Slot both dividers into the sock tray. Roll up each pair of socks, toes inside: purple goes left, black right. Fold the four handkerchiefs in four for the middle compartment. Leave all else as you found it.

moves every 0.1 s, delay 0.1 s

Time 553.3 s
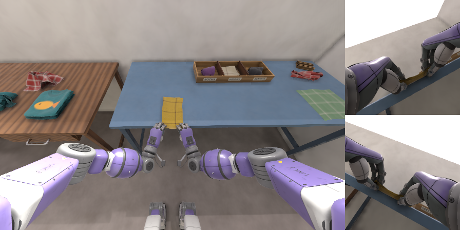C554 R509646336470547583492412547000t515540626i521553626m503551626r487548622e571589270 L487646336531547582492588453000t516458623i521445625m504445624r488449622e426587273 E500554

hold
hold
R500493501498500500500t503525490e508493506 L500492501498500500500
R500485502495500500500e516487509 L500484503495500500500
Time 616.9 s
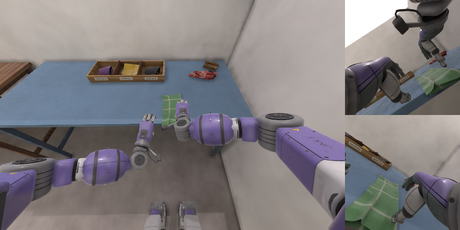C554 R510633351499586550505450586075t515501624i521592625m504591625r487591621e575571287 L475633335512564576494577437051t515486624i521420625m504420625r488419622e407583262 E500554

R502510484512491505500t500506500i500495500m500495500r500496500 L514507503501505497500
R502511485511491504500t500506500m500495500r500495500 L513508503501505496500t500499500i500501500m500501500
R501510485511492504500t500505500i500495500m500495500r500496500 L513508503501505496500
R501509485512492505500t500505500i500495500m500495500r500495500 L513507503501505497500
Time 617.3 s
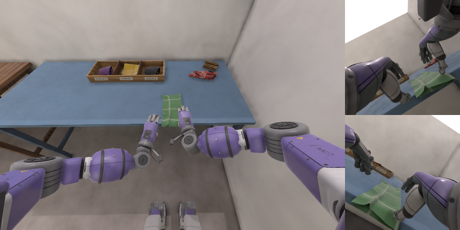C554 R510636346488577562498437578065t515507624i521587625m504586625r487586621e579574283 L480636336520562576493578438051t515486624i521421625m504421625r488420622e410584263 E500554

R502510485512491505500t500505500i500495500m500496500r500496500 L513507503501506497500e509502508
R502511486512491504500t500505500i500495500m500495500r500495500 L513508502501506497500
R501512487513492504500t500504500i500496500 L512510502502505497500
R501514490514494503500t500505500i500497500m500498500r500499500 L509513502505503497500t500501500i500499500m500499500r500499500
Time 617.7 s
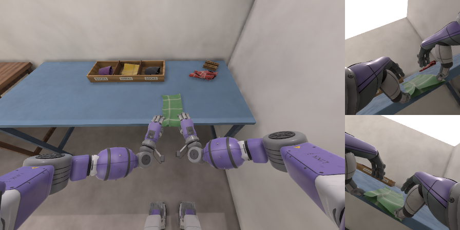C554 R510640339473562574493422562052t515513624i521580625m504580625r487580621e579580277 L487640337530559575492580441050t515486624i521421625m504421625r488420622e415586266 E500554

R500520494514496502500t499500500i500499500m500501500e475519492 L504519501510502499500
R500523499515499500500t500498500i500501500r500502500e465522491 L501523502514500500500i500498500m500498500
R499522505515500500500 L501522505515500500500i500499500
R500519508513500500500t500501500i500499500m500499500r500499500 L501518508514500500500t501499500i500501500m500501500r500501500
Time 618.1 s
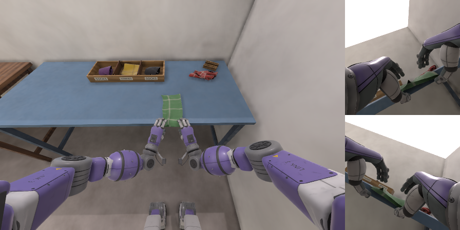C554 R510649339469543585492410543052t515513624i521580625m504580625r487581621e565590272 L489648339532543585492590457052t515486624i521420625m504419625r488419622e430593265 E500554

R501511511510501500500t500507500i500496500m500498500 L500512511510499500500t501493500i500504500m500503500
R501505512506501499500t500503500i500497500m500497500r500497500 L499506511505499501500t500497500i500503500r500503500
R501501508t500503500r500496500 L498502508502500501500t500497500m500501500r500504500
R501501503t500508499i500495499m500496499r500495500 Lt500493499i500505499m500503499r500505500
